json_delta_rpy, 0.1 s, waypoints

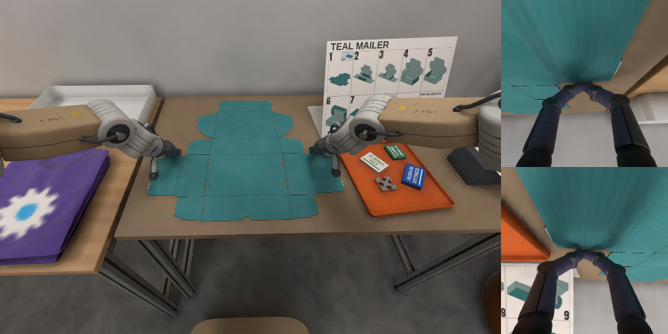R 619 -236 15, 58 0 -81, 0 100 0, 0, tips 0 -6 145, 0 3 146. L 618 242 15, 58 0 -81, 0 100 0, 0, tips 0 4 145, 0 -5 146. Base. Head -1 49. Camera 101 -1 554, 65 -1 -76, -2 -100 0

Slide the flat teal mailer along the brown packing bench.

{"right": {"position": {"x": -23.6, "y": 1.2, "z": 0.0}, "rotation": {"roll": 0.1, "pitch": 0.5, "yaw": 0.1}, "thumb": {"thumb_x": 0.0, "thumb_y": 24.7, "thumb_z": -16.1}, "index": {"index_x": 0.0, "index_y": -36.0, "index_z": -27.4}}, "left": {"position": {"x": -23.3, "y": 1.3, "z": 0.0}, "rotation": {"roll": -0.5, "pitch": 0.7, "yaw": 0.0}, "thumb": {"thumb_x": 0.0, "thumb_y": -25.2, "thumb_z": -16.2}, "index": {"index_x": 0.0, "index_y": 37.6, "index_z": -27.5}}, "base": {"forward": 0.2, "left": 0.6, "turn_left": 0.0}}
